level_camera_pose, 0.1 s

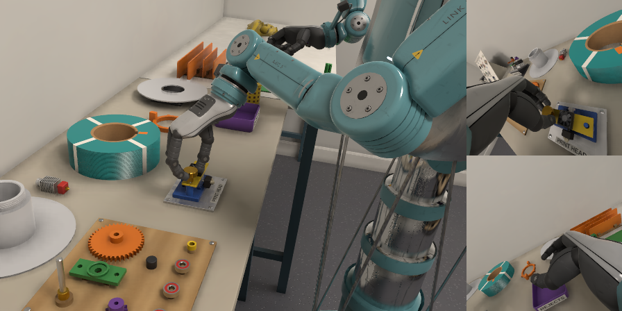R 130 263 1077, -63 39 -67, -72 2 69, 22, tips 15 21 124, 15 73 125, 6 44 74. L -43 383 668, 0 100 0, 80 0 60, 20, tips 14 -28 124, 21 -63 125, 3 -63 125. Base. Camera 450, 4 46 88, 100 -9 0
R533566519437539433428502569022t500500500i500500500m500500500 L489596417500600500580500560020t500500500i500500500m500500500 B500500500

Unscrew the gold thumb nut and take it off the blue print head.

Rm500500501 L489596417500600500598500519022t500502500i500498500m500498500
